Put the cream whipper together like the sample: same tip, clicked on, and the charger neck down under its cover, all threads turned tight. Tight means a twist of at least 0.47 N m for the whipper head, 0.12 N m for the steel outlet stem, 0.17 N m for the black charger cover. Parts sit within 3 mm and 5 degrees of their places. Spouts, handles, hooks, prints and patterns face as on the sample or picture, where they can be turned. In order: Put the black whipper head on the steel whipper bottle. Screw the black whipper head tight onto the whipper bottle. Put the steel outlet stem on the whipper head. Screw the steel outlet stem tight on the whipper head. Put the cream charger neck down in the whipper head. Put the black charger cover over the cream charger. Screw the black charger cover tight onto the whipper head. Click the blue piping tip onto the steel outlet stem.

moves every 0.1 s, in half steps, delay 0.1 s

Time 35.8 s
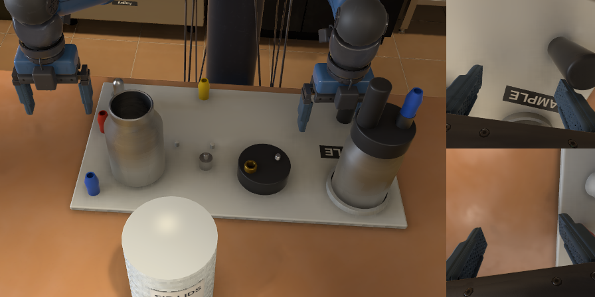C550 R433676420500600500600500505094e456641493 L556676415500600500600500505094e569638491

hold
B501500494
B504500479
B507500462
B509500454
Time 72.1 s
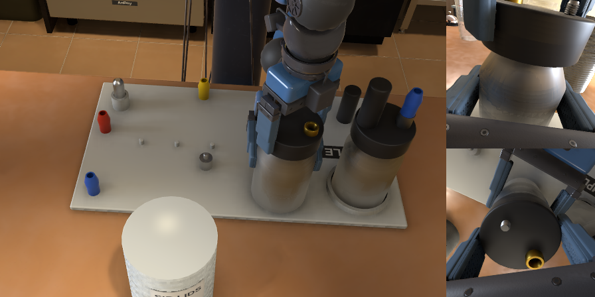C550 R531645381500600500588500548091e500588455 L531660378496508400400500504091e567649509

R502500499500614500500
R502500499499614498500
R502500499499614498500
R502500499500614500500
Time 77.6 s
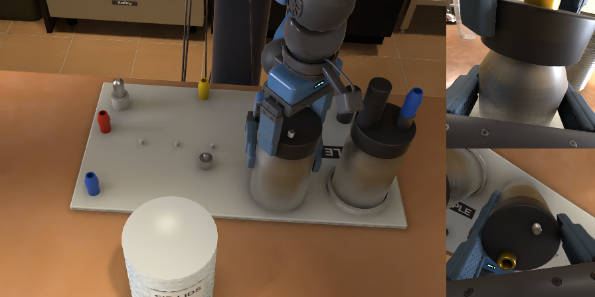C550 R531645381500600500423500436090e500588455 L531661379496509400400500505092e567649509

hold
hold
hold
hold
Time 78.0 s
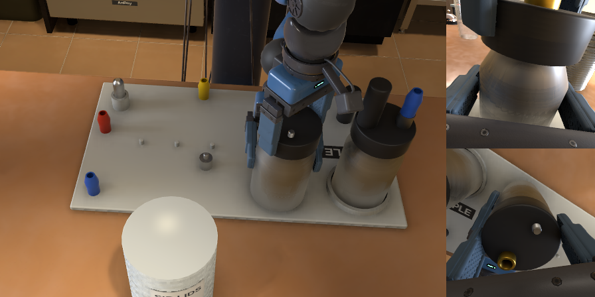C550 R531645381500600500422500437090e500588455 L531661379496509400400500504094e567649509

hold
R500500500500478500500
R502500499500452500500
R501500497500430500500
R501500497500412500500
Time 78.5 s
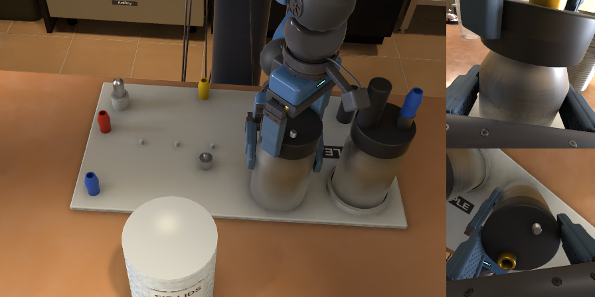C550 R532645381500600500434500425090e500588455 L531662378497509400400501503094e567649509

R503500501500406500500
R501500502500404500500
R499500503500406500500
R500500504500408500500
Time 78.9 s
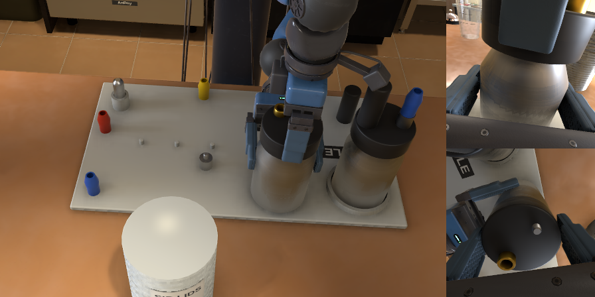C550 R532645381500600500496500400091e500587454 L531662379497509400400501503094e567649509

R499500503500406500500
R499500503500412500500
R499500503500432500500
R500500500499454498500 L499500498500500500460
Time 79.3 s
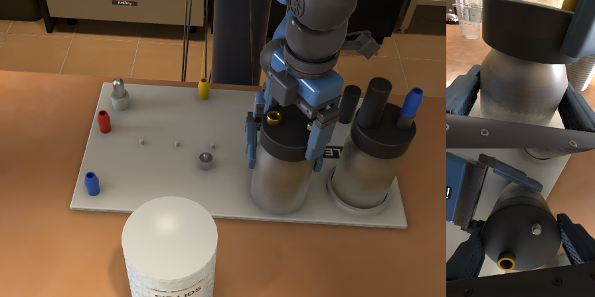C550 R532645382500600500561500421091e500589455 L531662379497509400400501503094e567649509

R500500500499476498500 L500500500500500500460
L498498501500500500460
hold
hold
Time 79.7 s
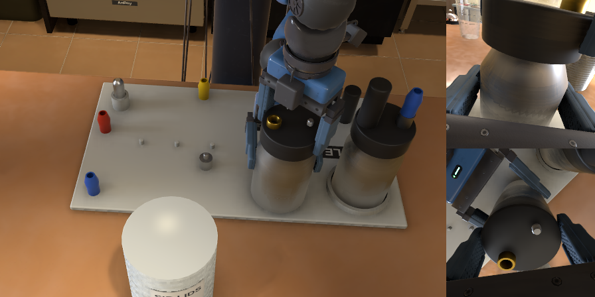C550 R532645382500600500576500436090e500589455 L531662379497509400400501503093e567649509

L500500500498500501490
L500500500498500501490
L500504500501500502490
L500508500
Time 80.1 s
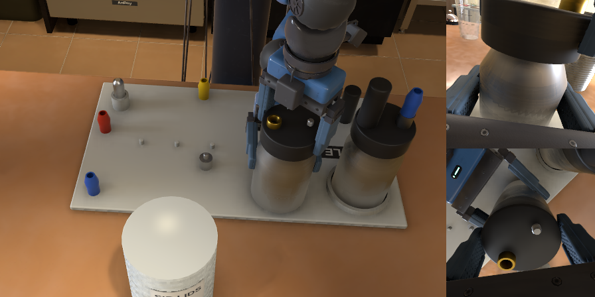C550 R532645382500600500576500436090e500589455 L531662379497509400400501503091e567649509

hold
hold
hold
hold
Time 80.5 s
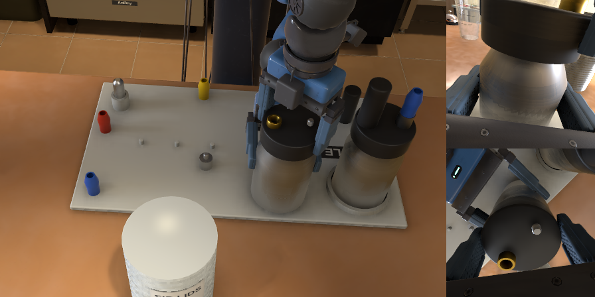C550 R532645382500600500576500435090e500589455 L531662379497509400400501503091e567649509

R500500500500500500510
hold
R500494500
R500482500
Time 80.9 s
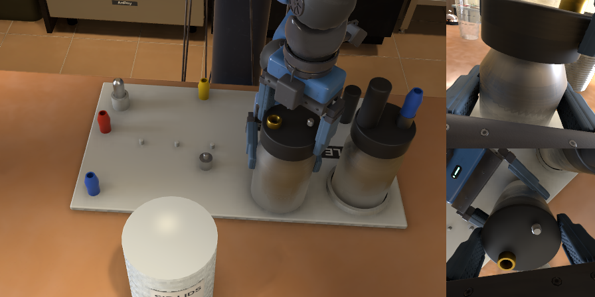C550 R532645382500600500576500435090e500589455 L531662379497509400400500503091e567649509

R500464500499494498500
R498454501499484498500
R495456504497460499500
R491468509496428497500
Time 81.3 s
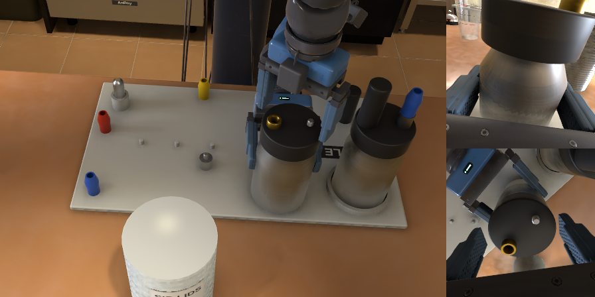C550 R531637383501600499582499443094e500590455 L531662379497509400400500503091e567649509

R485484516494408496500
R480494518492404497500
R478504519490404498460
R476510520490404498460
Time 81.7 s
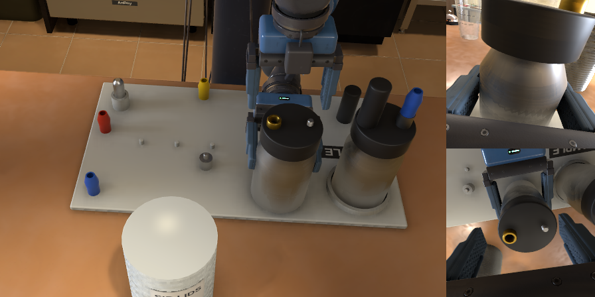C550 R528634386505600495600495508094e497599458 L531662379497509400400500503091e567649509

R471518518489402501460
R464528517490402503500
R457542516492402506460
R449556514494402510473
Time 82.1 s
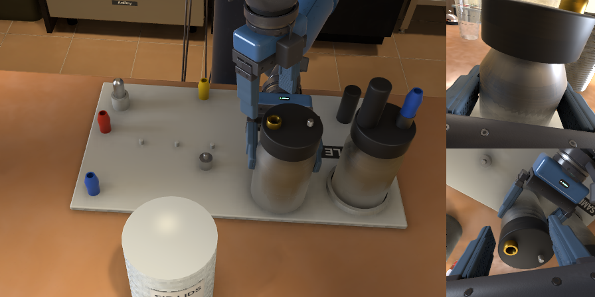C550 R521639391509599493568499573063e492610463 L531662379497509400400500503091e567649509

R443568512496404511500
R440578509499408512500
R444584509502414513500
R452582506503424510500
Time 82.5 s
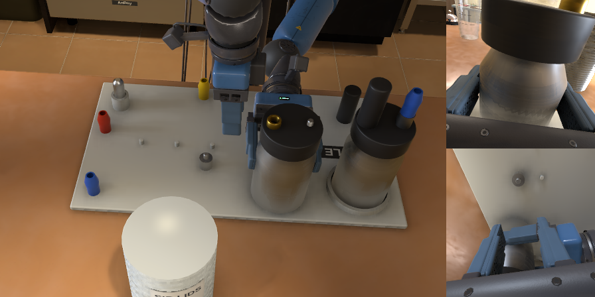C550 R509654393505600496503504600043e485619468 L531662379497509400400500503091e567649509

R462572505503436507500
R470558503503450505500
R483542502502462504500
R491528500501476502500
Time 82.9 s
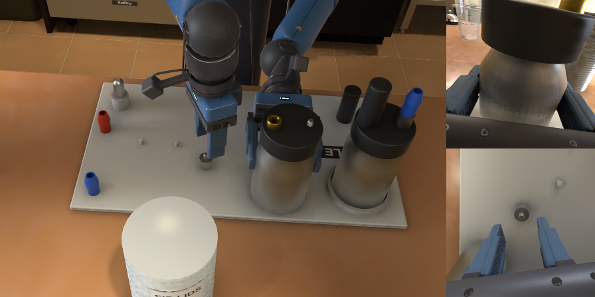C550 R501669394501600500459501591043e482623471 L531662379497509400400500503091e567649509

R496516500499488503500
hold
R500500500500498500500
hold
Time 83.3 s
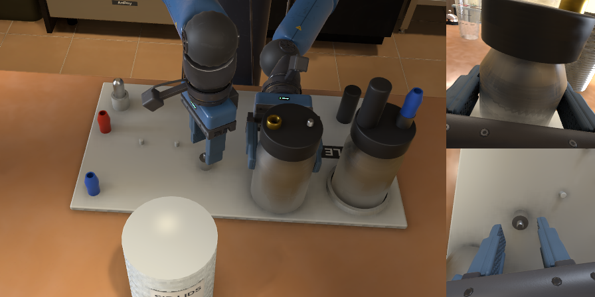C550 R500672395500600500451500587043e481623472 L531662379497509400400500503091e567649509

hold
R501512497
R501524497
R499534498
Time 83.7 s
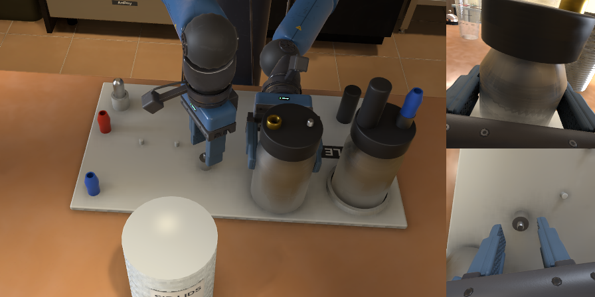C550 R500674395500600500451500587043e481623472 L531662379497509400400500503091e567649509

R499538498
R499532498
R501520497500502500468
R500510500
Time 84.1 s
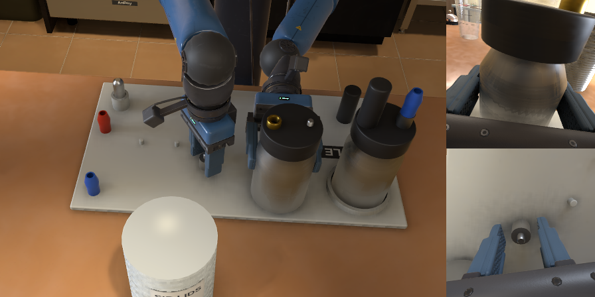C550 R500681394500600500451500587043e481624472 L531662379497509400400500503091e567649509

hold
hold
hold
R501500497
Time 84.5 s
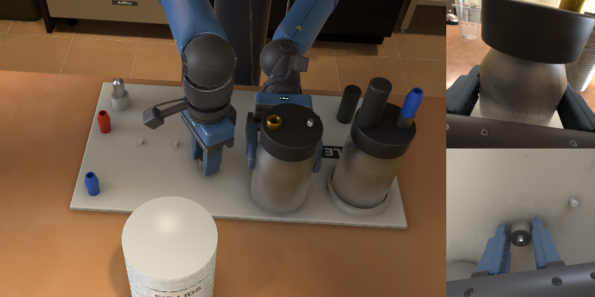C550 R500682395500600500452500588024e481624472 L531662379497509400400500503091e567649509

hold
hold
R500498500
R500488500500498500500
R500474500500496500500
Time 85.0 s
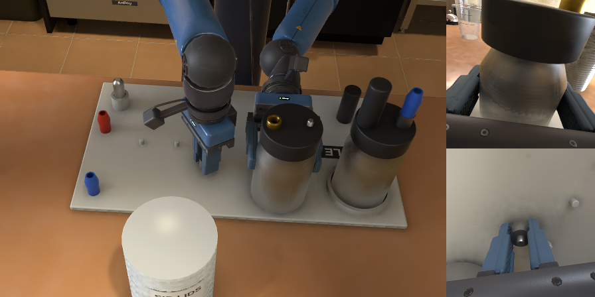C550 R500681394500600500452500588023e481624472 L531662379497509400400500503091e567649509

R505450496496486497500
R510428493494474496500
R516410492489464496500
R522402491487458495500
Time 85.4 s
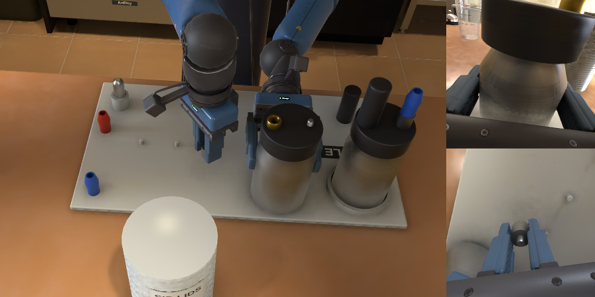C550 R501671394502600497442503582023e481624472 L531662379497509400400500503091e567649509

R528400489485454496500
R533400486486452498500
R542404482487450502500
R552410479488448503500
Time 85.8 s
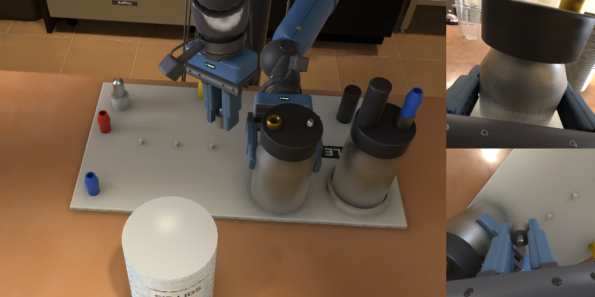C550 R507649392507599487419513556023e484621470 L531662379497508400400500503091e567649509

R567426477495446507500
R576444474501444511500
R578468473508448512500
R572490474511454513500
